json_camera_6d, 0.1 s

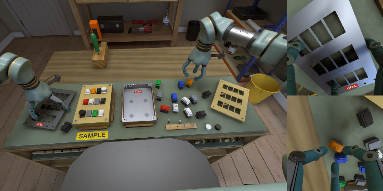R 247 -107 687, 0 61 79, -56 65 -51, 38, tips 0 -27 146, 23 14 147, -23 13 147. L -428 51 643, 0 61 79, 99 12 -9, 135, tips 0 76 147, 64 -38 148, -64 -39 148. Base. Head -4 52. Camera 577, 0 -61 -79
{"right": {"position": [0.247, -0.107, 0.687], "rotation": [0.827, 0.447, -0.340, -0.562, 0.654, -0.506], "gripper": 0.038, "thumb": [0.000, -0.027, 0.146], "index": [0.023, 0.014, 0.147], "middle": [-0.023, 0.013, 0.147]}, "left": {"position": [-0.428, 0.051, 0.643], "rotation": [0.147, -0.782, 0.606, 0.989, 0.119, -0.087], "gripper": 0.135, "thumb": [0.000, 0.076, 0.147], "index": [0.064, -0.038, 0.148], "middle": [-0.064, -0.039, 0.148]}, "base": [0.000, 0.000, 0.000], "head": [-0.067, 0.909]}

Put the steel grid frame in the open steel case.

{"right": {"position": [0.247, -0.107, 0.687], "rotation": [0.827, 0.447, -0.341, -0.562, 0.655, -0.506], "gripper": 0.038, "thumb": [0.000, -0.027, 0.146], "index": [0.023, 0.014, 0.147], "middle": [-0.023, 0.013, 0.147]}, "left": {"position": [-0.428, 0.051, 0.642], "rotation": [0.147, -0.782, 0.605, 0.989, 0.113, -0.094], "gripper": 0.115, "thumb": [0.000, 0.069, 0.150], "index": [0.055, -0.031, 0.151], "middle": [-0.055, -0.031, 0.151]}, "base": [0.000, 0.000, 0.000], "head": [-0.067, 0.909]}
